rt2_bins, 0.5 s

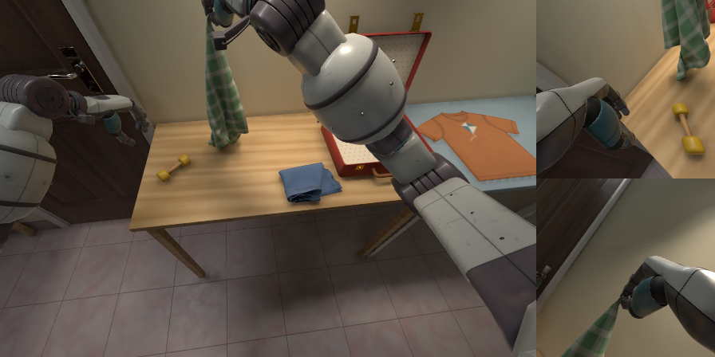R 792 49 419, 67 32 -67, 61 29 74, 0, tips 21 57 150, 28 70 154, 6 63 151. L 776 354 119, 7 -4 -100, -91 41 -8, 40, tips 21 -28 153, 30 -88 155, 6 -88 155. Base. Head -6 54. Camera 210 -7 599, 59 -6 -81, -10 -99 0

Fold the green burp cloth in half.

0 128 128 129 128 128 128 255 128 128 128 128 128 128 128 128 128 128 128 128 128 128 128 169 128 128 128 128 128 128 128 128 128 128 128 128 128 128
